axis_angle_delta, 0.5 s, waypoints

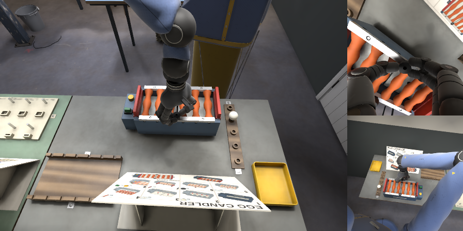R 631 -27 955, 0 0 -100, 78 -63 0, 18, tips 0 -24 158, 15 16 160, -15 17 160. Base. Camera 1013 112 1570, -52 -20 -83, -34 94 -2

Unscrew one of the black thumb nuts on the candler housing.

position: 0.0 0.0 0.0; rotation: 0.04 0.02 -1.00 3.8; gripper: 2.8; thumb: 0.0 -0.6 0.0; index: 0.0 0.6 0.1; middle: 0.0 0.4 0.1
base: 0.0 0.0 0.0
